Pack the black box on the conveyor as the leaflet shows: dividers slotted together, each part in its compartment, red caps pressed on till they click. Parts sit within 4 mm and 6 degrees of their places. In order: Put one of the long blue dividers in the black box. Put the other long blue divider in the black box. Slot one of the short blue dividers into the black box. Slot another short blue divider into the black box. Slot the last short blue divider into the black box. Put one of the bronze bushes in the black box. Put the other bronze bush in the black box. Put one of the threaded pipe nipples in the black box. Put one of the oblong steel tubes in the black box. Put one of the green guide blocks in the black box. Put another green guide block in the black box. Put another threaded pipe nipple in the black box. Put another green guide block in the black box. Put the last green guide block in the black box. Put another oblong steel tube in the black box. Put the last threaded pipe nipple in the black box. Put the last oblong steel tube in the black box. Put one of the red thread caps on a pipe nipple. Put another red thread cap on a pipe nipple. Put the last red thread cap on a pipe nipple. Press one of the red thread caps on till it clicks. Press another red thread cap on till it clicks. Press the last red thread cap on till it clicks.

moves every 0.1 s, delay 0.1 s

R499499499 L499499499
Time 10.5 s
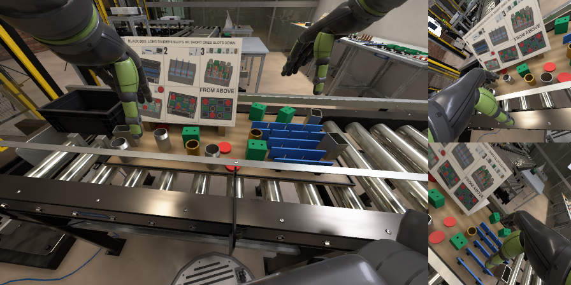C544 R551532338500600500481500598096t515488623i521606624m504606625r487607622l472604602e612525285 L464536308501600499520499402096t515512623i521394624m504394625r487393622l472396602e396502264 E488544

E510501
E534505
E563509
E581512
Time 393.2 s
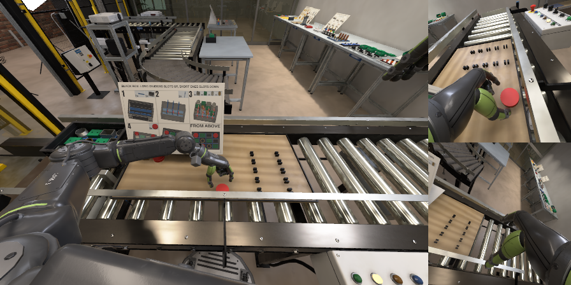C547 R588530310500600500519500598096t515488623i521606624m504606625r487607622l472604602e624523237 L505631319513591460404501471043t515493624i515414626m507457574r490460566l478461559e404581309 E510547

hold
hold
L500503496
L501507493499500500500
L502511492
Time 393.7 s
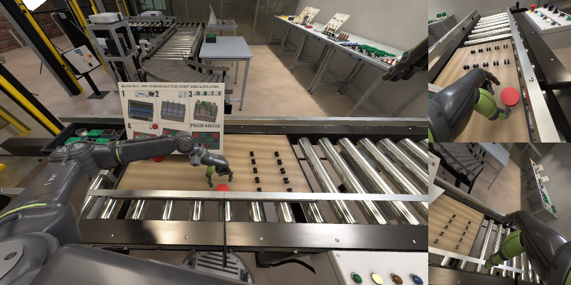C547 R588530310500600500519500598096t515488623i521606624m504606625r487607622l472604602e624523237 L505631319513591460404501471043t515493624i515414626m507457574r490460566l478461559e404581308 E510547

L501513493499500500500
L500510496
L499506498
hold
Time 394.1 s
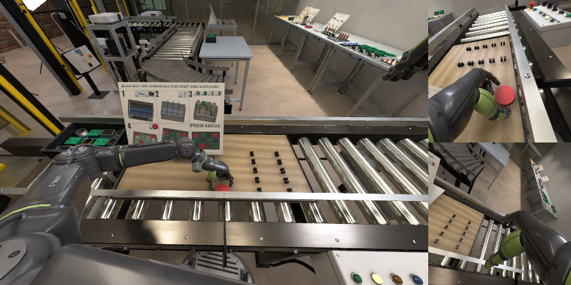C547 R588530310500600500519500598096t515488623i521606624m504606625r487607622l472604602e624523237 L505636316513590458404500471043t515493624i515414626m507457574r490460566l478461559e405584308 E510547

L499500499
Lt500494500i500504500
hold
hold
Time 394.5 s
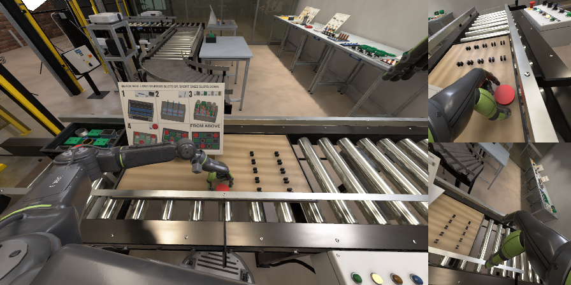C547 R588530310500600500519500598096t515488623i521606624m504606625r487607622l472604602e624523237 L505637316513590459404500471042t515493624i515414626m507457574r490460566l478461559e405584307 E510547

Lt500496500i500504500
Lt500496500i500504500
Li500504500
Lt500497500i500505500
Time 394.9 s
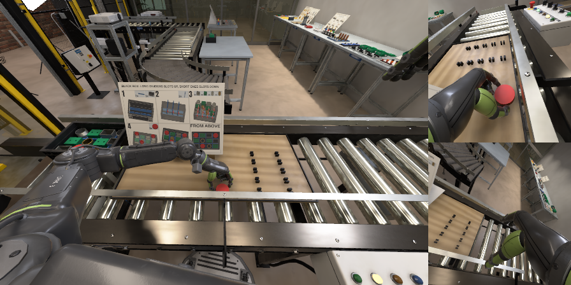C547 R588530310500600500519500598096t515488623i521606624m504606625r487607622l472604602e624523237 L505637316513590459404500471033t515486624i515420626m507457574r490460566l478461559e405584307 E510547

Lt500496500i500505500
Lt500498500i500503500
Lt501493499i501506499m500500498r500500498l501500499
Lt501489499i501510498m500500497r500500497l501500497
Lt501489499i501511498m500500497
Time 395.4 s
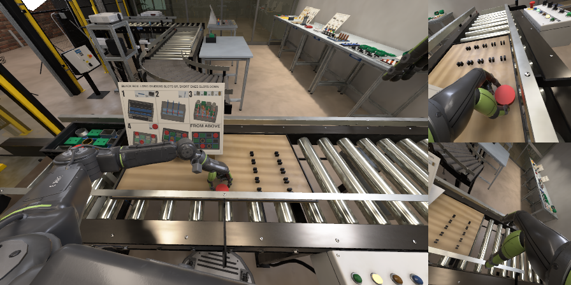C547 R588530310500600500519500598096t515488623i521606624m504606625r487607622l472604602e624523237 L505637316513590459404500471030t515485624i515423626m507457573r490460565l479461559e405584307 E510547

Lt500488498i501512498m500500497r500500497
Lt500487498m500500497r500500497l501500498
Lm500500497l501499498
Lm500500497r500500497l500499498
Lm500500497r500499497l500500498
hold
